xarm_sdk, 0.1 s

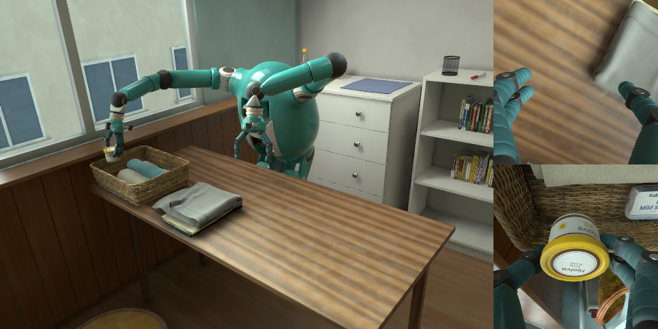R 704 -374 930, 34 -2 -94, 3 100 -1, 56, tips 0 -39 145, 12 34 147, -12 34 147. L 536 303 999, 28 10 -95, 36 -93 1, 102, tips 0 60 145, 12 -59 147, -12 -59 147. Base. Camera 1558 1179 1557, -69 -61 -40, -64 76 -6
right.set_servo_cartesian([703.9, -373.5, 929.9, -179.5, 19.8, 178.3])
right.set_gripper_position(376)
right.move_thumb(0.0, -39.0, 145.0)
right.move_index(11.5, 34.3, 146.6)
right.move_middle(-11.5, 33.7, 146.6)
left.set_servo_cartesian([536.4, 302.6, 999.1, 179.7, -17.5, 21.3])
left.set_gripper_position(685)
left.move_thumb(0.0, 59.9, 145.1)
left.move_index(11.5, -58.8, 146.7)
left.move_middle(-11.5, -58.9, 146.7)
base.move(0.0, 0.0, 0.0)

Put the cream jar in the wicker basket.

right.set_servo_cartesian([709.0, -376.6, 929.5, -179.6, 20.3, 178.2])
right.set_gripper_position(276)
right.move_thumb(0.0, -25.9, 143.1)
right.move_index(11.5, 22.6, 144.6)
right.move_middle(-11.5, 21.9, 144.5)
left.set_servo_cartesian([536.2, 302.8, 998.8, 179.6, -17.5, 21.3])
left.set_gripper_position(690)
left.move_thumb(0.0, 59.8, 145.1)
left.move_index(11.5, -59.4, 146.6)
left.move_middle(-11.5, -59.2, 146.6)
base.move(0.0, 0.1, 0.0)
